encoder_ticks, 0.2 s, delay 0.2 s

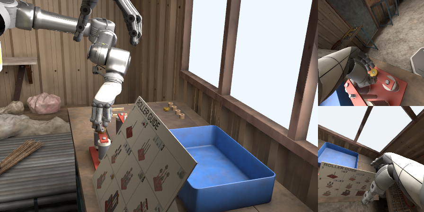R joints 66 82 -29 98 -100 91 -147, 596 -373 470, 0 0 -100, 100 -6 0, 104, tips 9 -10 133, 25 112 135, 7 113 135, -11 113 131. L joints 73 35 -77 107 92 -50 -23, 526 -74 132, -1 0 -100, 24 97 0, 26, tips 15 -29 134, 25 -72 135, 6 -70 135, -10 -43 68. Torso joints 782. Base. Camera 715 -1088 569, 0 94 -33, 100 1 4
2804,2984,1718,3159,905,3083,374,104,9,-10,133,25,112,135,7,113,135,-11,113,131,2878,2445,1170,3269,3090,1482,1787,26,15,-29,134,25,-72,135,6,-70,135,-10,-43,68,782,0,0,2048

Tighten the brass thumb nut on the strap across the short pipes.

2804,2984,1718,3159,905,3083,374,104,9,-10,133,25,112,135,7,113,135,-11,113,131,2878,2445,1170,3269,3089,1482,1787,19,16,-34,133,26,-66,135,7,-67,135,-11,-43,71,782,0,0,2048
